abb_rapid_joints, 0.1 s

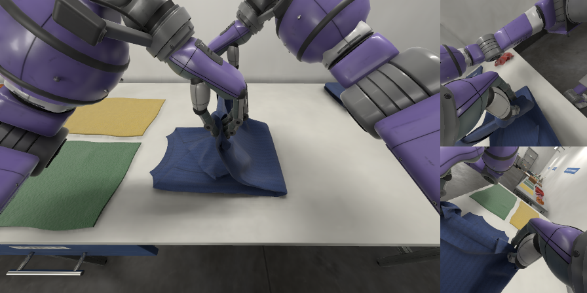R joints 125 14 -56 57 97 -92 -43, 611 -4 987, 0 0 -100, 3 100 0, 6, tips 16 39 122, 21 60 125, 4 60 124, -13 58 122. L joints 112 28 -46 114 100 -93 -7, 412 1 987, 0 0 -100, 3 100 0, 4, tips 16 -40 123, 20 -59 125, 4 -59 124, -13 -55 122. Torso joints 276. Base. Head 0 46. Camera 206 0 1159, 70 0 -72, 0 -100 0
T_ROB_R: MoveAbsJ [125.4,14.4,-56.4,57.4,97.5,-91.6,-43.0], vmax, fine, tool0;
T_ROB_R: g_MoveTo 5.8;
T_ROB_R: Set_thumb [16.1,39.0,122.1];
T_ROB_R: Set_index [21.0,59.6,124.6];
T_ROB_R: Set_middle [4.2,60.0,124.3];
T_ROB_R: Set_ring [-12.6,57.6,122.1];
T_ROB_L: MoveAbsJ [112.4,28.0,-45.7,113.9,99.9,-92.5,-6.8], vmax, fine, tool0;
T_ROB_L: g_MoveTo 4.1;
T_ROB_L: Set_thumb [15.9,-39.8,122.9];
T_ROB_L: Set_index [20.5,-59.3,124.9];
T_ROB_L: Set_middle [4.4,-58.6,124.3];
T_ROB_L: Set_ring [-12.7,-55.5,122.0];
Set_torso [276.2];
Set_base [0.0,0.0,0.0];
Set_head [-0.1,45.8];

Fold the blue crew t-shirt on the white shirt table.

T_ROB_R: MoveAbsJ [125.3,14.5,-56.3,57.4,97.5,-91.6,-43.0], vmax, fine, tool0;
T_ROB_R: g_MoveTo 0.0;
T_ROB_R: Set_thumb [16.2,47.6,119.0];
T_ROB_R: Set_index [20.7,53.2,122.5];
T_ROB_R: Set_middle [4.6,57.4,123.5];
T_ROB_R: Set_ring [-12.6,56.8,121.8];
T_ROB_L: MoveAbsJ [112.5,27.9,-45.8,113.8,99.9,-92.5,-6.8], vmax, fine, tool0;
T_ROB_L: g_MoveTo 0.0;
T_ROB_L: Set_thumb [16.9,-50.6,118.9];
T_ROB_L: Set_index [20.8,-52.0,122.7];
T_ROB_L: Set_middle [4.5,-55.7,123.0];
T_ROB_L: Set_ring [-12.7,-54.8,121.7];
Set_base [0.3,10.3,0.0];
Set_head [-0.2,45.8];
